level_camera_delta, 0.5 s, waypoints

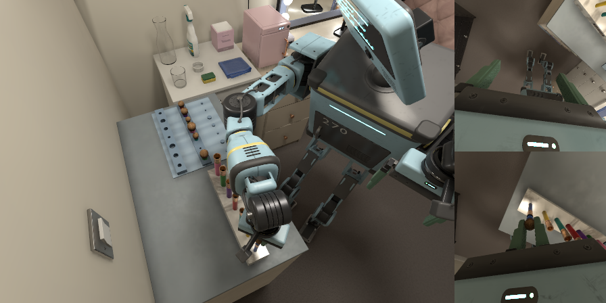R 79 662 175, 0 100 -1, -91 1 41, 17. L 362 476 204, 0 100 0, -73 0 69, 110. Base. Camera 818, -1 82 58, 100 1 0

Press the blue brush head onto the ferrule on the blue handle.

R499527501501500500484 L499500500 B500500500
